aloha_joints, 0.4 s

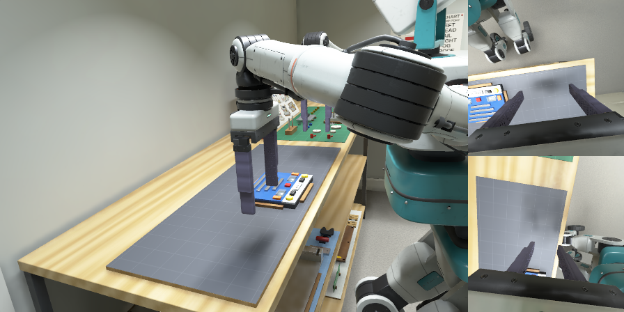R joints 98 64 -71 129 110 -108 -12, 322 -253 128, 0 0 -100, -99 16 0, 60. L joints 120 58 -102 113 -70 97 -134, 398 261 128, 0 0 -100, 15 99 0, 120. Torso joints 233. Base. Camera 258 874 408, 28 -91 -31, -96 -27 -8
[2.096, 1.004, -1.777, 1.964, -1.223, 1.687, -2.346, 0.94, 1.719, 1.110, -1.235, 2.244, 1.927, -1.886, -0.208, 0.47, 0.233, 0.000, 0.000, 0.000]

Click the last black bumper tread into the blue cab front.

done
